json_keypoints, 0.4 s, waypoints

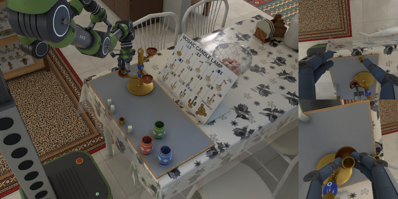R 500 131 890, -11 14 -98, 13 98 13, 18, tips 0 -21 145, 12 14 147, -12 15 146. L 484 358 988, 0 0 -100, 98 -19 0, 66, tips 0 42 146, 12 -41 146, -12 -41 147. Base. Camera -51 -923 1892, 40 57 -72, 84 -54 3
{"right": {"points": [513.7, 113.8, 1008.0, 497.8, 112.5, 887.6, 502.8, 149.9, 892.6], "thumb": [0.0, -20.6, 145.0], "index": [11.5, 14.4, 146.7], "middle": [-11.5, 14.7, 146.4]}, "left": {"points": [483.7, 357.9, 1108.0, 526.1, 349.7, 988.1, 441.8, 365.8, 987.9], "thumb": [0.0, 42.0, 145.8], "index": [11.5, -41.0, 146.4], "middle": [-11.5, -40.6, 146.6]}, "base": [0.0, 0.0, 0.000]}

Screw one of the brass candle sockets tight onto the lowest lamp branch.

{"right": {"points": [491.0, 109.6, 1009.0, 486.9, 126.4, 889.7, 507.8, 135.7, 892.5], "thumb": [0.0, -7.7, 141.0], "index": [11.5, 4.9, 143.2], "middle": [-11.5, 5.2, 143.0]}, "left": {"points": [483.1, 358.0, 1108.1, 525.6, 349.8, 988.2, 441.2, 365.9, 988.0], "thumb": [0.0, 42.0, 145.9], "middle": [-11.5, -41.0, 146.6]}, "base": [-0.1, 0.0, 0.000]}
